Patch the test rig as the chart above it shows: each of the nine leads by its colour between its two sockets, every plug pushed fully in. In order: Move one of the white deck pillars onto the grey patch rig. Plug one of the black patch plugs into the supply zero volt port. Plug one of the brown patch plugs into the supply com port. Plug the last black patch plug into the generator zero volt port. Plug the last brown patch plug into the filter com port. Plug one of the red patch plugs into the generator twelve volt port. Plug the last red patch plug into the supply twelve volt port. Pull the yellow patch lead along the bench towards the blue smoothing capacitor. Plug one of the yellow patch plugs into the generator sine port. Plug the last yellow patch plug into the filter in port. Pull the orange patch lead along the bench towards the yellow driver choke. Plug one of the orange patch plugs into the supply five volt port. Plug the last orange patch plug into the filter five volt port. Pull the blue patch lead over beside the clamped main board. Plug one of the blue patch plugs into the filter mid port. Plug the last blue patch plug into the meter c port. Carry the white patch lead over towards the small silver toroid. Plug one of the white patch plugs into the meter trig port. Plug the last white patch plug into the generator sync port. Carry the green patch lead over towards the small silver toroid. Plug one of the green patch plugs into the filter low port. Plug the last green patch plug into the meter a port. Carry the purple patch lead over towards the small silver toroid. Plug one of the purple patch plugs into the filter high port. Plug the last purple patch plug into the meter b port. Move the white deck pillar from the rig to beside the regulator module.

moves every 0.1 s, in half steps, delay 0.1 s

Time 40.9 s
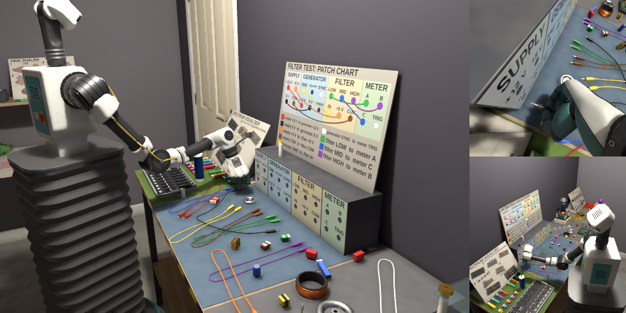C517 R506648610515589542537534414001t519533607i519553609m506545563r490543556l477542551e419604572

Rt500515490i504482487r500501499
Rt500511494i503486491m500500499l501500499
Rt500508495i503488493
hold
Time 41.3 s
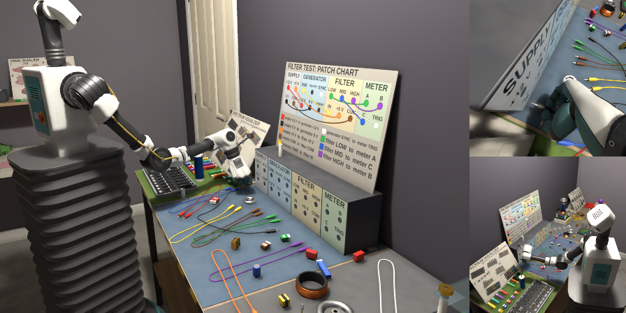C517 R507649610516589542537534414001t519533607i519553609m506545563r490543556l478542551e419603572

Ri503487492
hold
hold
hold
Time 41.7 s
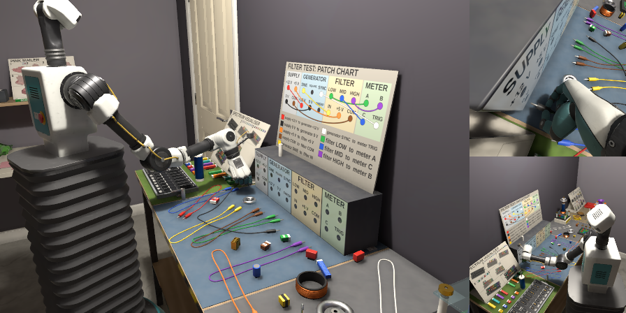C517 R507649610516589542537534414002t519533607i519553609m506545562r490544555l478542550e419604572

hold
hold
R500496500
R504496499
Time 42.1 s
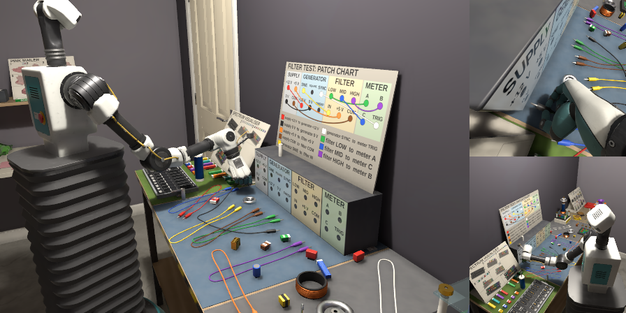C517 R507649610516589542537534414002t519533607i519553609m506545562r490544555l478542550e419604572

R510496497
R510496497
R509496498
R507496502
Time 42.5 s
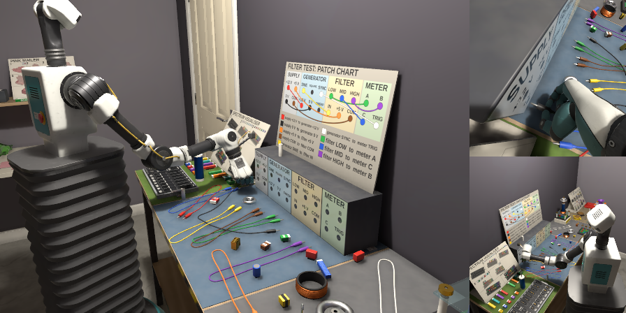C517 R509649610516589542537534414002t519533607i519553609m506545562r490544555l478542550e421602573

R505496504
R504496505
R502496503500502500500
R500494503500504503500
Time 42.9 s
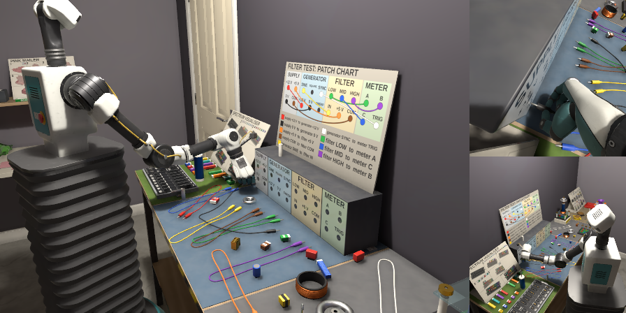C517 R511649611516589542537534414002t519533607i519553609m506545562r490544555l478542550e422601573

R500494503500504503500
R500496503500504503500
R501496504498504501500
R501494504498504501500
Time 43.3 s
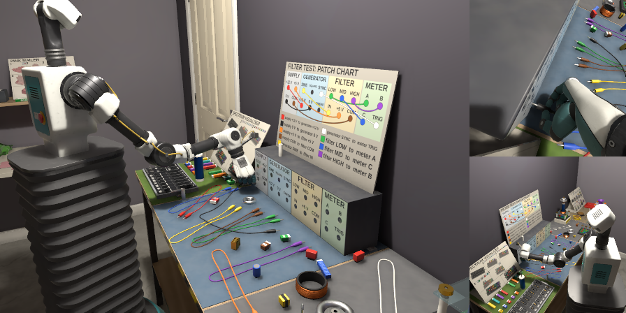C517 R511649611515590541535534413002t519533607i519553609m506545562r490544555l478542550e423600575

Rt499511493i503486490m500500501l500500501
Rt500513492i504484489
Rt500515490i504482487
Rt501517489i505481486
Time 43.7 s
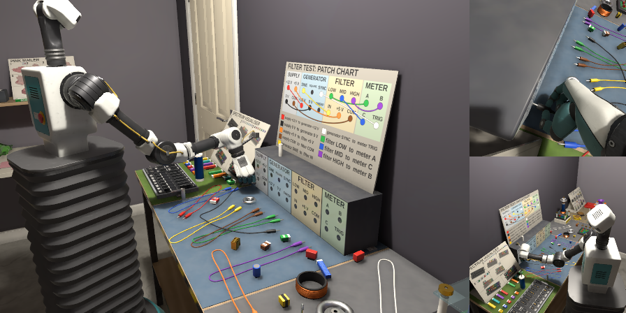C517 R511649611515590540533534412001t519533607i519553609m506545562r490544555l478542551e424599576

Rt501519488i505479484
R501496502t501519487
R504496505
R506494505
R506494505
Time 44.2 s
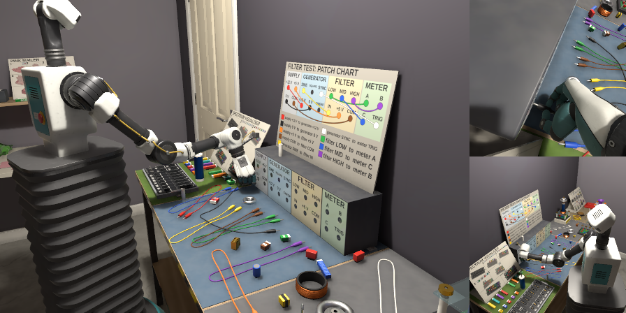C517 R512649612515590540533534412001t519534607i519553609m506545563r490544555l478542551e424598576

R509494506
R506496505
R506494505
hold
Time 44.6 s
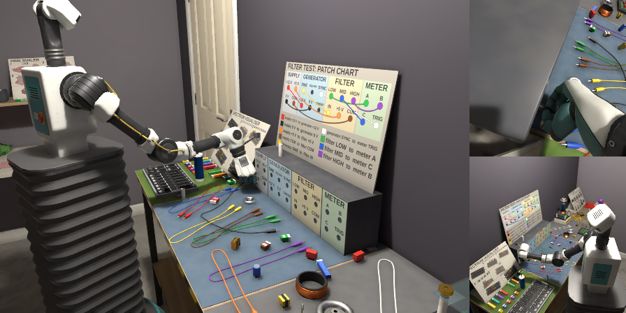C517 R513649612515590540533534412001t518534607i519554609m506545563r490544555l478542551e425597577

hold
hold
R498496501500500500500
R490496497
hold
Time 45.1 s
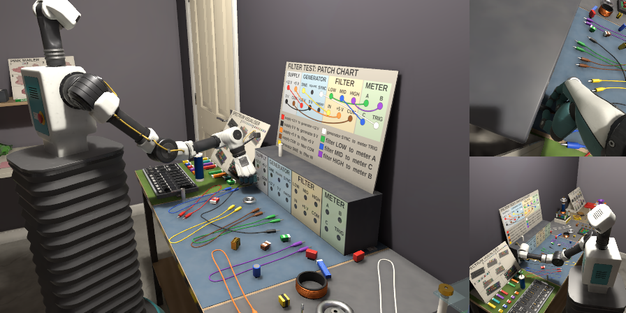C517 R513649612515590540532534412001t518534607i519554609m506545563r490544555l478542551e425597577

Rt501517489i505480485
Rt501518488i505479484
Rt500514491i504482487l501500500
R494496499
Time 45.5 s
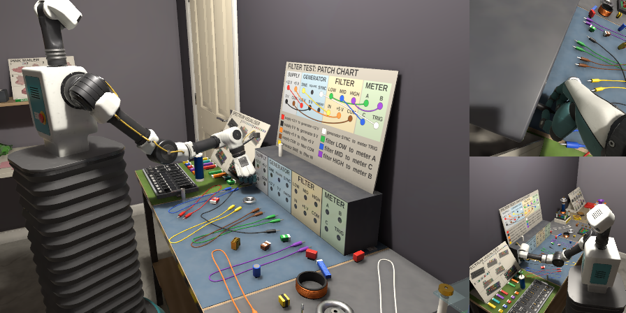C517 R512649612515590540532534412001t519534607i519553609m506545563r490544555l478542551e425598577

Rt500516490i505481486
Rt500518488i505479484
Rt500519487i505479483
Rt500510495i503488493
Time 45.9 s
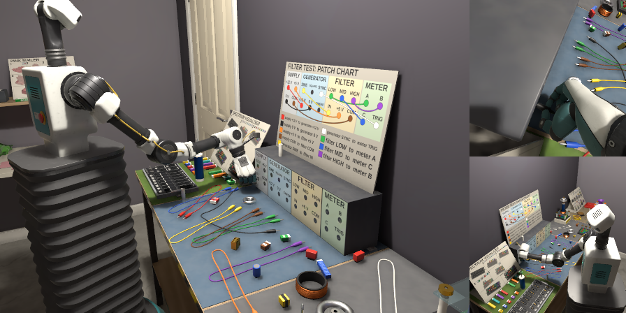C517 R512649612515590540532534412001t520534607i519553609m506545563r490544555l478542551e425598577

R497496500t500500501i500499500
Rt500498500i500502500
Rt500496500i500504500
Rt499493498i499511498m500500502r500499502l500499501
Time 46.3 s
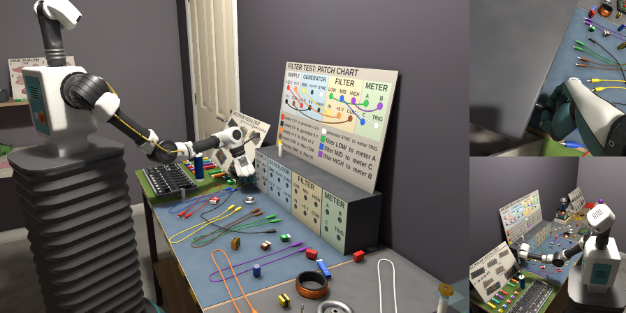C517 R512649612515590540532534412004t520532608i518556610m506545563r490544555l478542551e425598577

Rt498493499i499511498m500499506r500497504l501498505
R498496501500498497500t498499499i499506498r500497505l500499504
R500496503502494496500t499504500m500500506r500498507l501498506
R500498503502492496500i500498500m500500505
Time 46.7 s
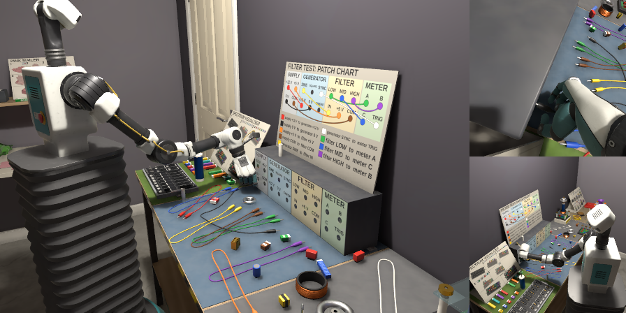C517 R512649612516590541534534412014t518526607i517565608m506544568r490541560l478541555e425598577

R502498503502494496500m500499505r500500504
Rm500500502r500500502l500500502
Rm500500502r500500502
hold
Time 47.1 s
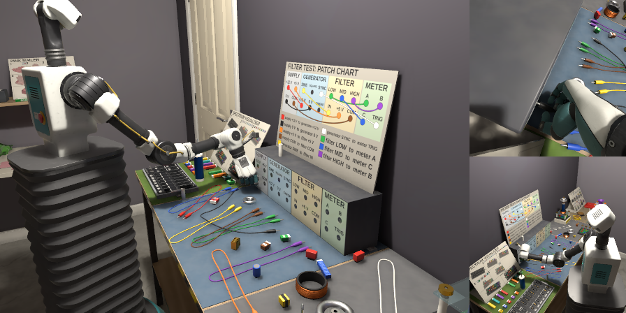C517 R513649613516589542537534414009t518530607i518564608m506544573r490540565l478539559e424599576

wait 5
R496496498
hold
hold
hold
Rt500505500i501495500
hold
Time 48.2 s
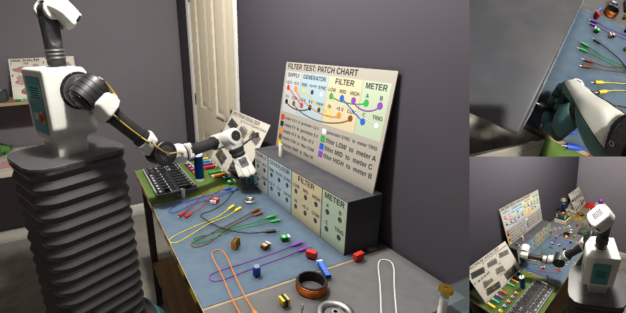C517 R513649613516589542537534414009t518530607i518564608m506544574r490540566l478539559e424599576

Ri501495500
Ri500495500
Rt500497500i500499500
Rt501504496i501494496m500500499r500500499l501500499
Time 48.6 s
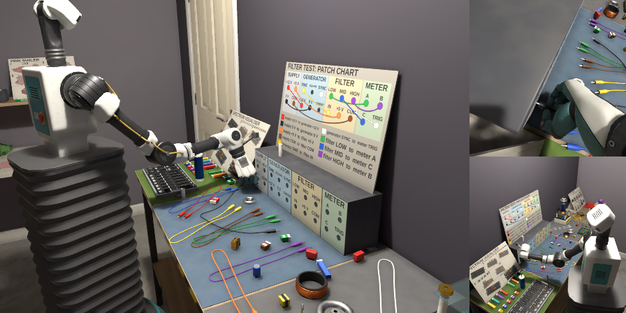C517 R513649613516589542537534414002t518535607i519559608m506544574r490540566l478539559e424599576

Rt502512492i503488492m500500497r500500497l501500497
Rt502518489i504483489
Rt501516491i502484490m500500497r500500497
Rt501517491i500481488m500500497r500500497l500500498
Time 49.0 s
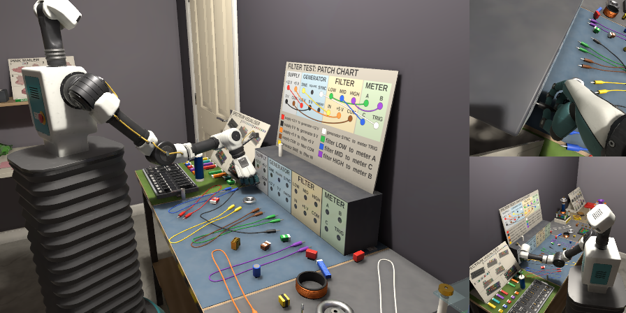C517 R513649612516589542537534414000t519536605i522557608m506544571r490540563l479539557e424599576

Rm500500497l500500498
R496496501t503517490m500500497r500500497l500501498
Rm500500497r500500497l501501498
hold
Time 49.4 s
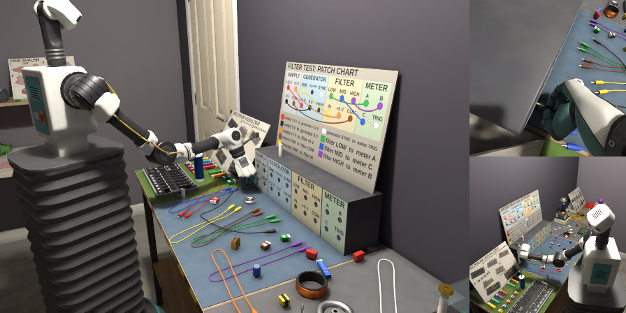C517 R513649613516589542537534414000t517536606i519556608m507544568r490540561l479540555e424599576

R498496501m500500497r500501497l500501498
R505496504
R509494506
R512492506m500501498r500501499l500501499
